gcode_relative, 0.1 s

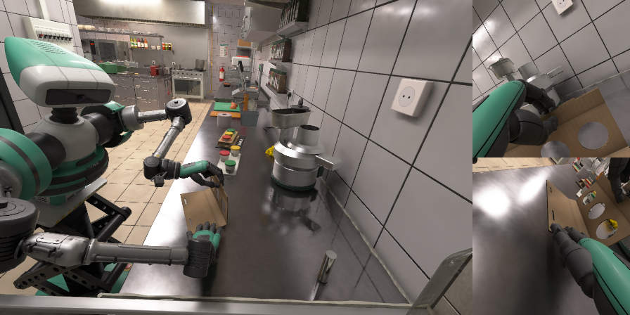R 577 -160 791, 4 20 -98, -18 96 19, 30, tips 56 104 74, 26 143 97, 4 154 101, -18 145 97, -40 123 85. L 582 17 936, 68 12 -72, -65 -33 -68, 0, tips 16 -50 121, 23 -64 124, 7 -62 125, -10 -43 56, -22 -42 51. Base. Camera 693 -606 1345, -7 90 -43, 99 11 7

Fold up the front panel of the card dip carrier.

T1 G91 G1 X0.0 Y0.0 Z0.0 A0.0 B0.0 C0.0 S15.0
T2 G91 G1 X15.2 Y8.6 Z-12.7 A0.9 B-1.0 C0.0 S0.0
